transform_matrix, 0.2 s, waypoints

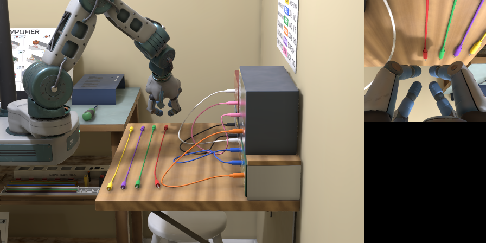R 438 220 78, 1 60 -80, -69 58 43, 28, tips 0 -24 157, 23 0 158, 0 24 157, -23 0 158. Base. Camera 567 -1697 604, -4 96 -29, 100 3 -2
matrix: -0.721 -0.693 0.011 0.438 -0.549 0.581 0.601 0.220 -0.423 0.427 -0.799 0.078; gripper: 0.028; thumb: 0.000 -0.024 0.157; index: 0.023 0.000 0.158; middle: 0.000 0.024 0.157; ring: -0.023 0.000 0.158
base: 0.000 0.000 0.000

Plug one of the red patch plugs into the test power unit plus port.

matrix: -0.722 -0.691 0.010 0.438 -0.547 0.581 0.603 0.221 -0.422 0.430 -0.798 0.077; ring: -0.024 0.000 0.157
